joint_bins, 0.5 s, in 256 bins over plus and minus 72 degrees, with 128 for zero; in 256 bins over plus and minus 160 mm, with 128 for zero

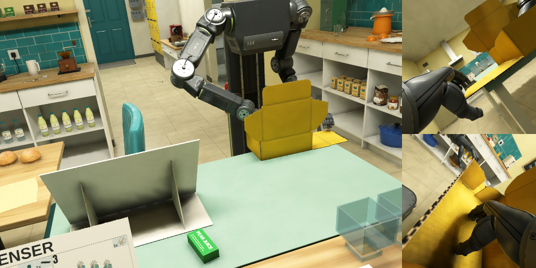R joints 44 47 -93 98 -119 24 154, 389 -110 14, 11 -1 -99, 21 98 1, 67, tips 12 -1 105, 17 80 106, 4 77 105, -11 80 102, -23 81 89. L joints -35 -3 9 90 -42 37 42, 320 183 5, 69 -23 -69, -69 10 -72, 57, tips 13 -4 104, 18 -74 105, 3 -74 105, -10 -75 103, -24 -76 91. Torso joints 803. Base. Camera 1531 -678 636, -90 21 -39, 28 95 -11

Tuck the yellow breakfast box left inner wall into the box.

128 128 128 128 128 128 128 163 128 118 128 128 132 127 128 129 128 128 128 128 128 128 128 131 138 118 139 134 110 134 181 128 128 128 128 128 128 128 128 128 128 128 128 128 128 128 128 128 128 128
